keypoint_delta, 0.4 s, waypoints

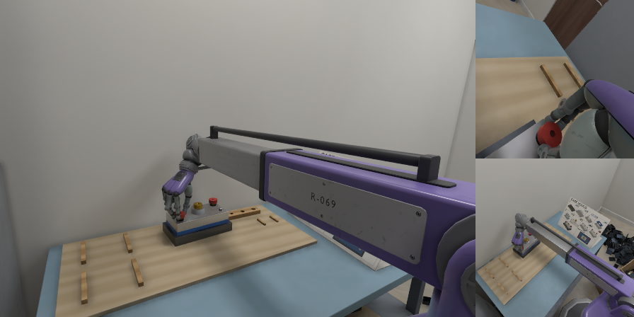R -170 367 781, 1 100 0, -50 0 -87, 25, tips 14 27 122, 24 67 123, 6 67 123, -9 31 78, -18 32 70. Base. Camera 473, 1 23 97, 100 -4 0

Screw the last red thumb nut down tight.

R501501499501499472495499530t503522492i498485496m500489496r500498494l502499493 B500500500
